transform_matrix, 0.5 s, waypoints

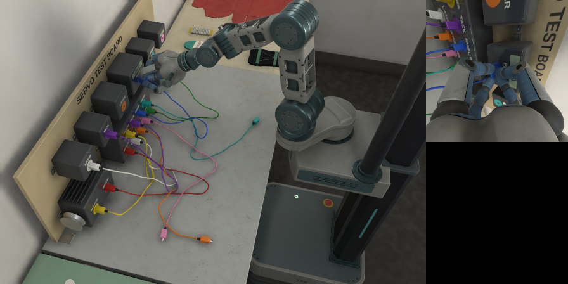R 682 44 1052, 84 0 -54, 37 -74 57, 8, tips 0 -20 154, 8 0 152, 0 8 152, -19 0 154. Base. Camera 223 992 1932, 15 -63 -76, -97 -24 1
matrix: 0.392 0.366 0.844 0.682 0.677 -0.736 0.005 0.044 0.623 0.570 -0.536 1.052; gripper: 0.008; thumb: 0.000 -0.020 0.154; index: 0.008 0.000 0.152; middle: 0.000 0.008 0.152; ring: -0.019 0.000 0.154
base: 0.000 0.000 0.000

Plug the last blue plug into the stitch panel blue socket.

matrix: 0.384 0.369 0.846 0.693 0.683 -0.731 0.009 0.045 0.622 0.575 -0.532 1.052; gripper: 0.000; thumb: 0.000 0.010 0.134; index: -0.029 0.000 0.117; middle: 0.000 -0.029 0.117; ring: 0.024 -0.001 0.118
